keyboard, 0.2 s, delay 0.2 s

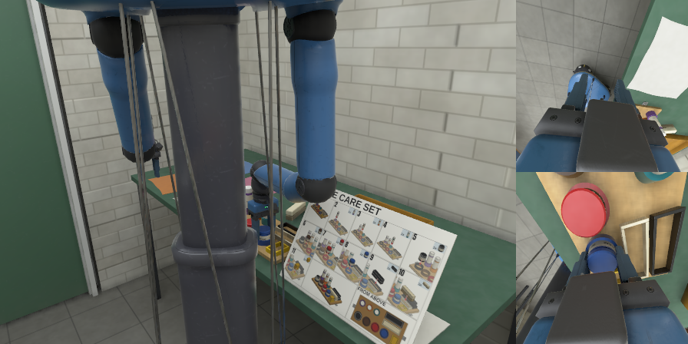R 1 630 1152, 0 100 0, 86 0 51, 49. L -440 498 1392, 0 100 0, 79 0 61, 51. Base. Camera 680, -1 33 94, 100 3 0

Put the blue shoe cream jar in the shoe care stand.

R> z15
